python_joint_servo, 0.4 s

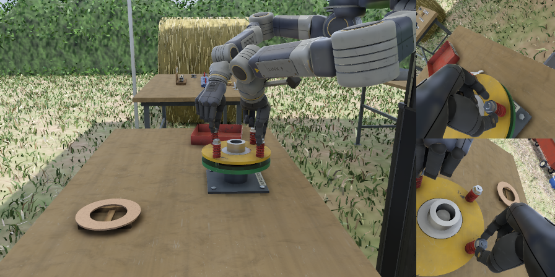R joints 37 91 -108 91 100 -36 -16, 504 -57 153, 1 -1 -100, 45 89 0, 4, tips 15 33 124, 15 61 125, 7 44 65, -10 42 58, -22 41 53. L joints 42 80 -99 97 112 -62 -63, 384 60 152, 0 0 -100, 33 94 0, 15, tips 15 -26 124, 15 -68 126, 6 -44 74, -9 -40 66, -22 -39 60. Torso joints 642. Base. Camera 551 992 424, -2 -96 -28, -100 3 -1
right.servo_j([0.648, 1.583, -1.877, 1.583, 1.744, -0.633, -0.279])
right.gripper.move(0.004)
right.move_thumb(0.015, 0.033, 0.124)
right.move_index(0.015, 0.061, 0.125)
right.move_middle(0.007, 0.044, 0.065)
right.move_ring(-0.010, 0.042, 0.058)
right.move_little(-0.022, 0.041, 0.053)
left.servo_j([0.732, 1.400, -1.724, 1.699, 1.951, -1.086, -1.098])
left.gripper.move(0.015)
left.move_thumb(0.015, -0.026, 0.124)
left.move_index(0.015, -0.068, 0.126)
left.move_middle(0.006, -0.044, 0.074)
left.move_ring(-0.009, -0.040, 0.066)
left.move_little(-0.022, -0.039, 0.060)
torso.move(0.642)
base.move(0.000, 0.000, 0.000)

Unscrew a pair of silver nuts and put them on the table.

right.servo_j([0.551, 1.355, -1.577, 1.267, 1.932, -1.175, -1.127])
right.gripper.move(0.000)
right.move_thumb(0.016, 0.048, 0.119)
right.move_index(0.019, 0.045, 0.119)
right.move_middle(0.007, 0.045, 0.063)
right.move_ring(-0.010, 0.043, 0.056)
right.move_little(-0.021, 0.041, 0.052)
left.servo_j([0.505, 1.392, -1.667, 1.454, 2.048, -1.469, -1.619])
left.gripper.move(0.014)
left.move_thumb(0.015, -0.026, 0.125)
left.move_index(0.015, -0.068, 0.125)
